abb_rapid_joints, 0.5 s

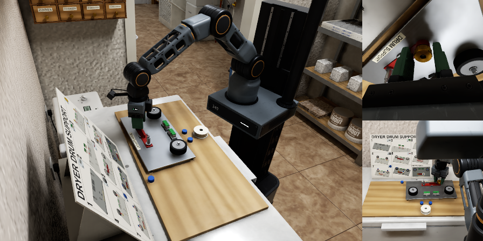R joints 7 41 79 0 60 -141, 599 -62 59, 0 0 -100, -71 -70 0, 35. Torso joints 458. Camera 1056 629 657, -57 -58 -58, -74 67 6
MoveAbsJ [6.5,41.2,78.7,0.0,60.2,-140.9], vmax, fine, tool0;
g_MoveTo 34.8;
Set_torso [458.2];

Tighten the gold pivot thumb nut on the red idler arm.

MoveAbsJ [6.4,41.2,78.7,-0.2,60.3,-169.8], vmax, fine, tool0;
g_MoveTo 16.8;
